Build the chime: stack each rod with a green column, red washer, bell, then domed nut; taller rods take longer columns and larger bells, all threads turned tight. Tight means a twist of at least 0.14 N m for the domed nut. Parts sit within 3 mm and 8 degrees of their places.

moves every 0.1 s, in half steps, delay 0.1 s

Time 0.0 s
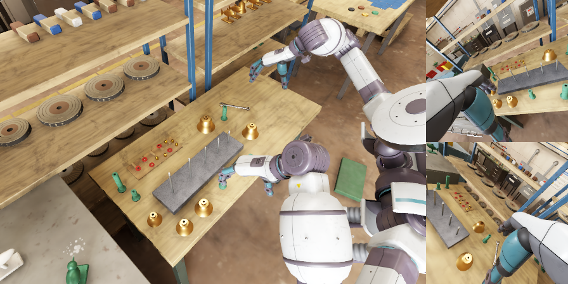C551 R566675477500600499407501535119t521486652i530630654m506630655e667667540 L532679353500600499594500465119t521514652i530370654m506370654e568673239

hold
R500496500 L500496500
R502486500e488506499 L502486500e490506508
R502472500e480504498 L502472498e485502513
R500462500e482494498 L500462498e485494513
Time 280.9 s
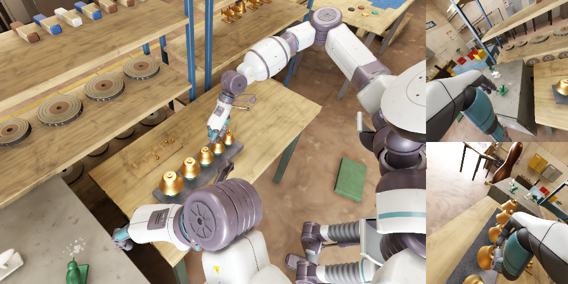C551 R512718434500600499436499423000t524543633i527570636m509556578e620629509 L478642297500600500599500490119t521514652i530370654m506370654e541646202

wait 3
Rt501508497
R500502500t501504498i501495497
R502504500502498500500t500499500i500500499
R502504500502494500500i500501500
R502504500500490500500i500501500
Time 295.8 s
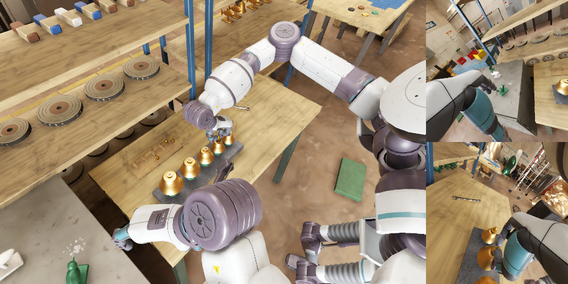C551 R514719434500600500590500543000t524542633i527570636m508556580e573633483 L478642297500600500599500490119t521514652i530370654m506370654e541646202

R498504500498610500500
R498504500498610500500e545518539
R498504500498610500500
R498504502498612500500
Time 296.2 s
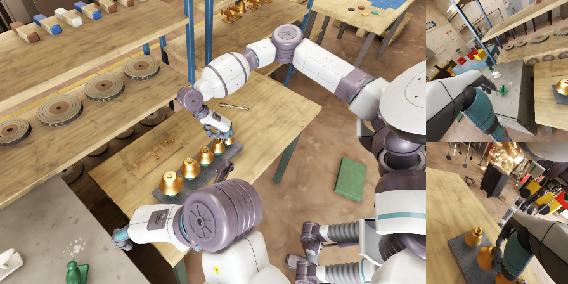C551 R513719433500600500594500465000t524542633i527570636m508556580e579637489 L477642297500600500599500490119t521514652i530370654m506370654e541646202

R498504502498612502500e582504555
R500504502498610502500
R500504502498610502500
R499504504498610502500
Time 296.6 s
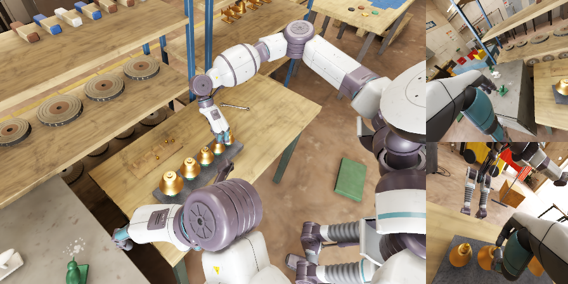C551 R513719433500600501540501408000t524542633i527570636m508556580e595638499 L478642297500600500599500490119t521514652i530370654m506370654e541646202

R499504504497604503500e596480540
R502504502497596503500
R502504502497584503500
R502504502495566503500
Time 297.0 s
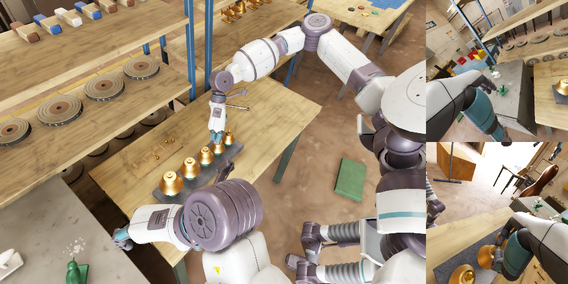C551 R512719434501600501467501406000t524542633i527570636m508556580e613633507 L478642297500600500599500490119t521514652i530370654m506370654e541646202

R502504500497546503500
R502504500498524502500
hold
hold
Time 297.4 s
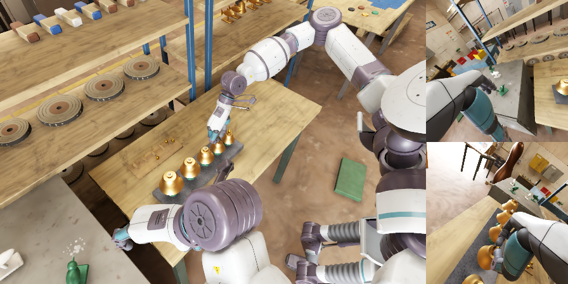C551 R512719434500600499436499423000t524542633i527570636m508556580e619629509 L478642297500600500599500490119t521514652i530370654m506370654e541646202

R500500500500500500500
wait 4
R502502500t501505498i501495497
R502504500502498502500t500499500i500499500
R502504500502494500500i500501500
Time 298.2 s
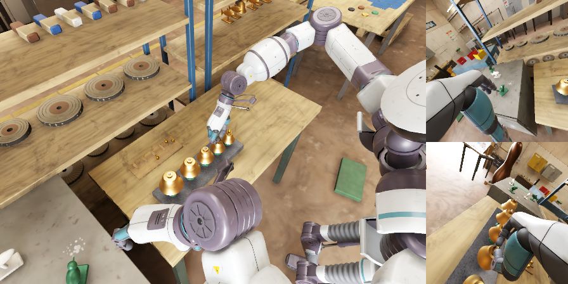C551 R512719434500600499436499423000t524542633i527570636m508556580e620629509 L477642297500600500599500490119t521514652i530370654m506370654e541646202

R502504500500490500500
R502502502500476500500t500498500i500502500
R502502502500458500500t500498500
R500500500500436500500t500495500i499505500m500500501
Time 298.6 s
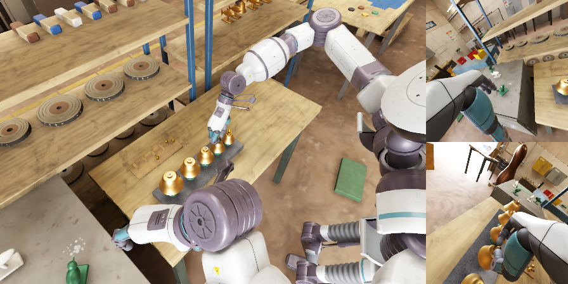C551 R512719434499600500443500418002t524541633i527572636m508556580e619631509 L478642297500600500599500490119t521514652i530370654m506370654e541646202

R498502498498420500500t500494500i498510499m500499506
R498502498498408498500t500496501m500498509
R498502498500398498500i499504499m500499509e404516460
R498500498502390498500t500501501m500500507
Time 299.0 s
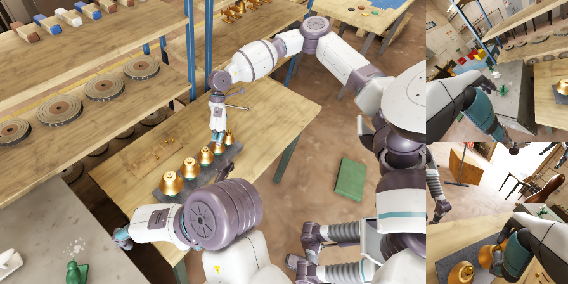C551 R513719434499600499494499400012t524535633i526581635m508554585e608638506 L478642297500600500599500490119t521514652i530370654m506370654e541646202

R498498498502388498500i500498500
R498498498503388497500i500499500e403498441
R500500498503388497500m500500501
R500500498504388499500e419484441
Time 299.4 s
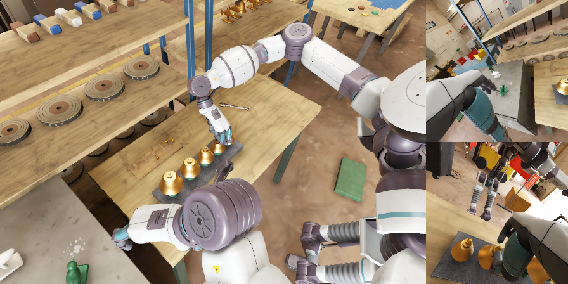C551 R513719434499600498568499427011t524536634i526580635m508554592e589640496 L477642297500600500599500490119t521514652i530370654m506370654e541646202

R500500498504388499500e434472446
R500498498504388499500e441440444
R502500500504390499500e453420446
R500496500506390501500e468430458
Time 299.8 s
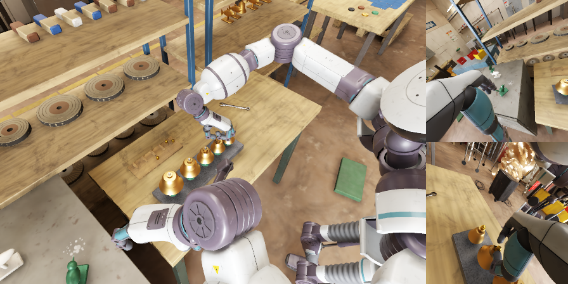C551 R513720433500600497600500499010t524536634i526580635m508554592e575634485 L477642297500600500599500490119t521514652i530370654m506370654e541646202

R502498502504388501500
R502498502504388501500e500464492
R501500504503388503500
R500498502502388502500e528460514
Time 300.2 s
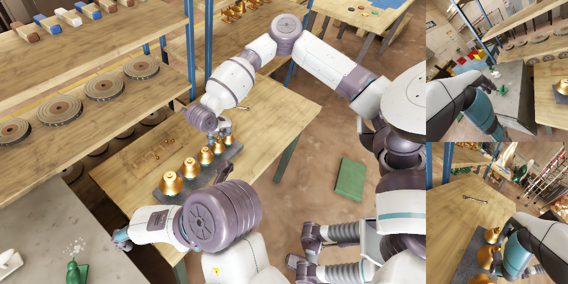C551 R514719434502600498570500572010t524536634i526580635m508554592e572623480 L477642297500600500599500490119t521514652i530370654m506370654e541646202

R502500502502390502500
R498496500501390504500e558480544
R500498502499388504500
R500498502500388502500
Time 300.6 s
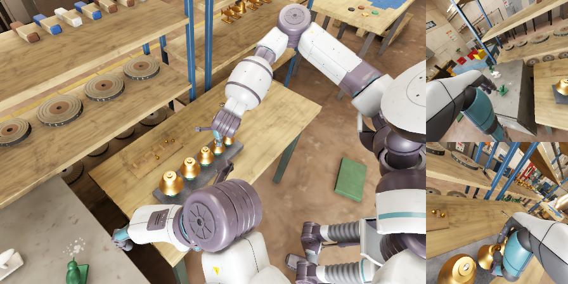C551 R514719434502600500496500600010t524536634i526580635m508554592e580617485 L477642297500600500599500490119t521514652i530370654m506370654e541646202

R500498502499388504500e599492561
R500498500497388503500
R500498500497388503500e617504561
R500498500497400503500e610528558
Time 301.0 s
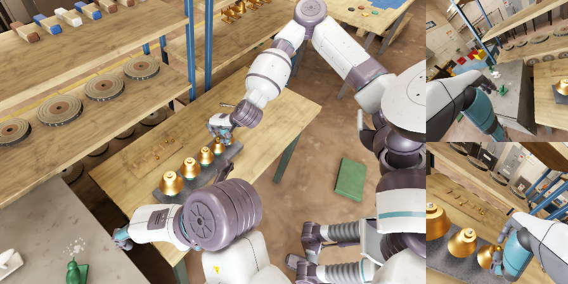C551 R513719435502600501425501566010t524536634i526580635m508554592e599616497 L477642297500600500599500490119t521514652i530370654m506370654e542646202

R500496500495420503500e593552550
R500500502495450503500
R498498502495478503500
hold
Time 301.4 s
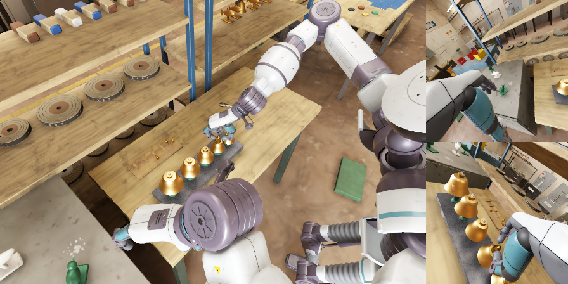C551 R513719435501600501401501514010t524536634i526580635m508554592e616622506 L478642297500600500599500490119t521514652i530370654m506370654e542645202

R498498498498500502500
Rt501499499
Rt500503499i500496500
R500500502500502500500t500504500i500495500
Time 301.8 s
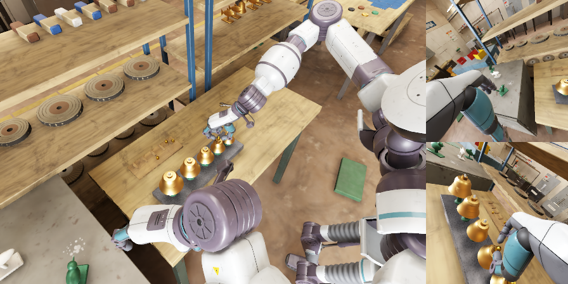C551 R513719434500600500401500511011t524536634i526580635m508554592e617622507 L477642297500600500599500490119t521514652i530370654m506370654e542645202

Rt500504500i501495500
R498500500500502500500t500503500i500495500
R498500498500502500500t500502500i500495500
R498500500500504500500t500502500i500495500
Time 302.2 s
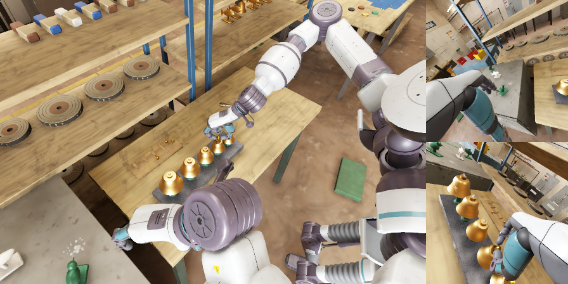C551 R513719435500600500401500512004t524540633i527575635m508554592e617622507 L477642297500600500599500490119t521514652i530370654m506370654e542645202

R500500500500510500500t500503500i500495500
R500500500500516500500t500499500i500495500
R500500500500532500500t500501499i500498499
R502502500500552500500t501504498i501496497m500500498
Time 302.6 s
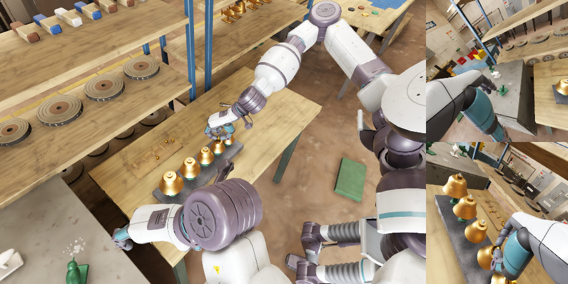C551 R513719435500600500402500519000t524542634i527570636m508554592e615623506 L478642297500600500599500490119t521514652i530370654m506370654e542645202

R502502500500574500500t501509496i501493495m500500496e432498472
R502502500502592498500i502492495
R502502498502604498500t501509497i502490495m500500496e391494445
R500502498502608498500m500500496
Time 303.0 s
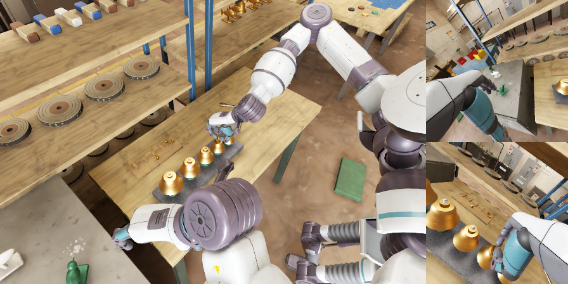C551 R513719435500600499423501564000t524542632i527571636m508554589e603623501 L478642297500600500599500490119t521514652i530370654m506370654e541646202

R500502498502608498500m500500496
R500502498503608497500m500500496e409516441
R502504498503606497500e416484434
R502504498503606497500m500500496e428462430 Le505496495
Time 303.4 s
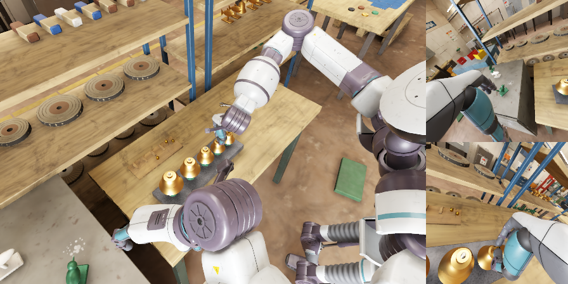C551 R514719434499600498491502600000t524543633i527570636m509554584e584626490 L477642297500600500599500490119t521514652i530370654m506370654e541646202

R500504498503608497500e441476442
R500506498501608496500e457484455 Le502496498
R500506498501608496500m500501498e473498473
R500504498500608498500 Le498506502
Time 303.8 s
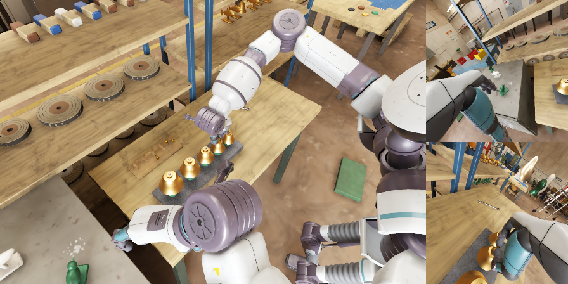C551 R514719434500600500564501577000t524543633i527570636m509554580e572620479 L477642296500600500599500490119t521514652i530370654m506370654e542645201

R500506498498608498500
R500506498498608498500e516526522
R500506500498608498500
R500504500498608500500e541530544
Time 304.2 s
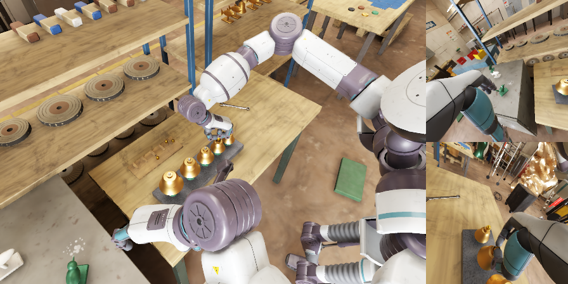C551 R513719433500600500600500509000t524542633i527570636m509555579e572624480 L477642297500600500599500490119t521514652i530370654m506370654e541645202

R500504500498596500500
R500504500498578500500
R502504500498550500500
R502504500498524500500
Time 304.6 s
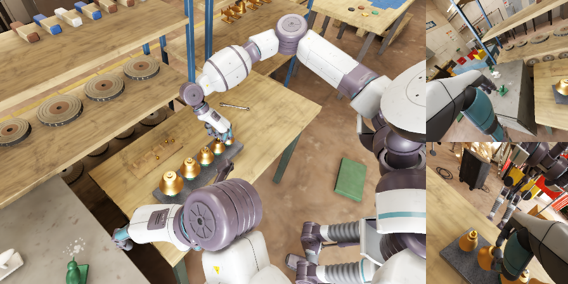C551 R513719433500600500583500444000t524542633i527570636m509555579e581628488 L477642297500600500599500490119t521514652i530370654m506370654e541646202

hold
hold
R500500500500500500500
hold
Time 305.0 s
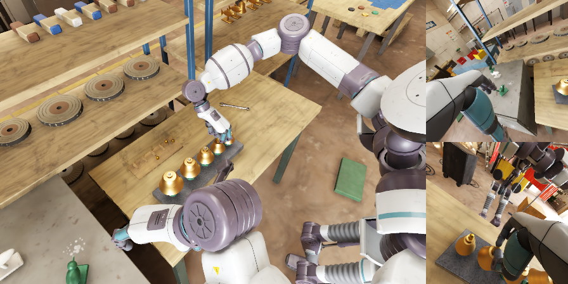C551 R513719433501600500577499436000t524542633i527570636m509555579e583628490 L477642297500600500599500490119t521514652i530370654m506370654e541646202

hold
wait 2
R502502500500498502500t501505499i501494497
R502504500498496502500t500501500i500499500
R500504500498494500500t500499500i500501500
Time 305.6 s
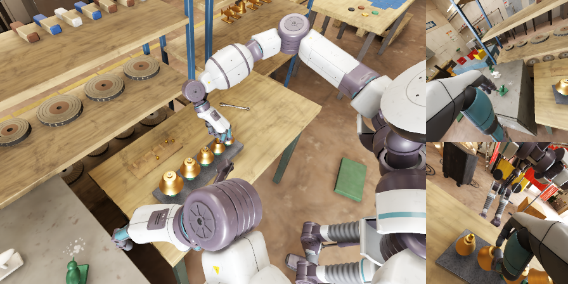C551 R513719433500600500577500436000t524542633i527570636m509555579e583628490 L477642297500600500599500490119t521514652i530370654m506370654e541646202

R500504502500490500500
R500504502500470500500t500498500i500502500
R500502500500448500500t500498500i500502500
R498500498500428500500t500495500i499505500
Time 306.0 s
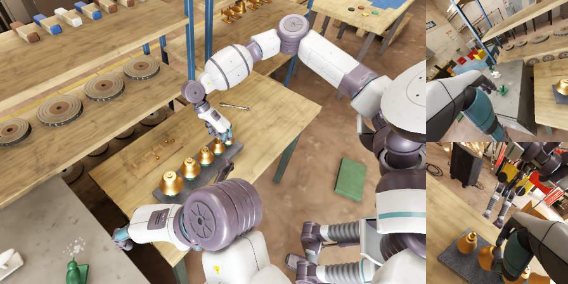C551 R513719434500600499583499445002t524541633i527571636m509555579e581629489 L478642297500600500599500490119t521514652i530370654m506370654e541646202

R498500498502416500500t501493500i499510499m500499506e459484462
R500500498502410500500t501495500i499508499m500500507
R502498500502408500500t500499500i499504499m500501509
R502498500502408500500m500500508e479478475
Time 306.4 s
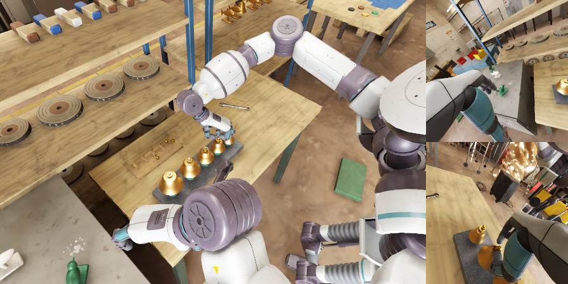C551 R513719433500600499600500499012t524535633i526580635m509554584e574627482 L477642297500600500599500490119t521514652i530370654m506370654e541646202

R500500500502408500500m500499506
R500500500502410500500m500499504e493472486
R500500500502410500500m500500502
R500498500502408500500
